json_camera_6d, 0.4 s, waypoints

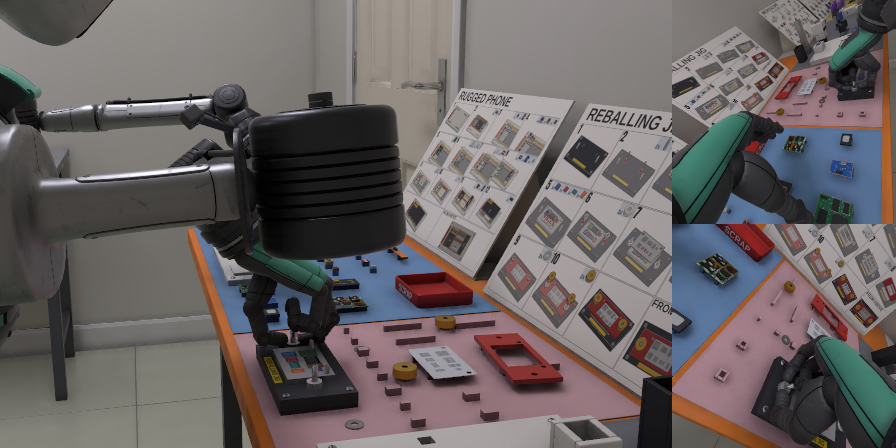R -46 139 876, -1 99 15, 97 -3 23, 3, tips 18 33 106, 18 59 108, 6 43 68, -10 41 61, -22 40 55. L -66 12 1099, 8 99 -8, -79 11 60, 96, tips 15 12 123, 21 -106 124, 4 -106 125, -13 -107 122, -28 -104 102. Base. Camera 335, 0 -98 -21
{"right": {"position": [-0.046, 0.139, 0.876], "rotation": [-0.234, -0.147, 0.961, 0.972, -0.026, 0.233], "gripper": 0.003, "thumb": [0.018, 0.033, 0.106], "index": [0.018, 0.059, 0.108], "middle": [0.006, 0.043, 0.068], "ring": [-0.010, 0.041, 0.061], "little": [-0.022, 0.040, 0.055]}, "left": {"position": [-0.066, 0.012, 1.099], "rotation": [-0.608, -0.016, -0.794, -0.791, 0.107, 0.603], "gripper": 0.096, "thumb": [0.015, 0.012, 0.123], "index": [0.021, -0.106, 0.124], "middle": [0.004, -0.106, 0.125], "ring": [-0.013, -0.107, 0.122], "little": [-0.028, -0.104, 0.102]}, "base": [0.000, 0.000, 0.000]}

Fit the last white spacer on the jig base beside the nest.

{"right": {"position": [-0.046, 0.141, 0.876], "rotation": [-0.235, -0.146, 0.961, 0.972, -0.024, 0.234], "gripper": 0.006, "thumb": [0.018, 0.031, 0.106], "index": [0.018, 0.062, 0.108], "middle": [0.006, 0.043, 0.068], "ring": [-0.009, 0.040, 0.062], "little": [-0.021, 0.040, 0.055]}, "left": {"position": [-0.066, 0.013, 1.099], "rotation": [-0.608, -0.017, -0.794, -0.791, 0.107, 0.603], "gripper": 0.096, "thumb": [0.015, 0.012, 0.123], "index": [0.021, -0.106, 0.124], "middle": [0.004, -0.106, 0.125], "ring": [-0.013, -0.107, 0.122], "little": [-0.028, -0.104, 0.102]}, "base": [0.001, 0.000, 0.000]}
